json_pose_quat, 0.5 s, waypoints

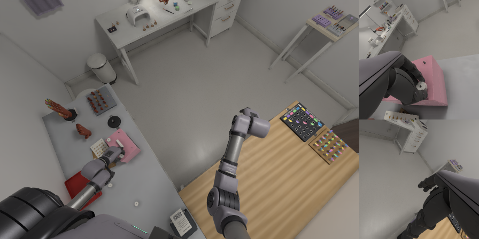R 597 -185 315, 0 0 -100, 100 0 0, 96, tips 15 -12 123, 26 105 124, 5 106 125, -16 106 122, -40 102 103. L 177 401 135, 0 0 -100, -100 -2 0, 16, tips 14 -29 125, 22 -60 126, 5 -60 125, -12 -42 56, -28 -39 51. Base. Camera 212 21 1052, 34 14 -93, 38 -93 0
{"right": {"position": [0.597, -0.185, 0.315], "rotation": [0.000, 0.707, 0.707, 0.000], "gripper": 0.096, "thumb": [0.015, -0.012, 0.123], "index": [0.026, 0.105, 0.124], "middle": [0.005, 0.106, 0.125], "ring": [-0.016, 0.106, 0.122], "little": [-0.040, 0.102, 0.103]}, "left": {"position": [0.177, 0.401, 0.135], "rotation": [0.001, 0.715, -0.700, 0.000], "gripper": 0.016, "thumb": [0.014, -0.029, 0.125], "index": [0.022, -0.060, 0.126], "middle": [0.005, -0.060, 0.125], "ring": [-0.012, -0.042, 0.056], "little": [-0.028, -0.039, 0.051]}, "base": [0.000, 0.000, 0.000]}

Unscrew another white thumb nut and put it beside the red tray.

{"left": {"position": [0.177, 0.402, 0.134], "rotation": [0.001, 0.901, -0.434, 0.000], "gripper": 0.001, "thumb": [0.017, -0.044, 0.121], "index": [0.021, -0.049, 0.123], "middle": [0.005, -0.053, 0.122], "ring": [-0.012, -0.042, 0.057], "little": [-0.027, -0.040, 0.051]}}
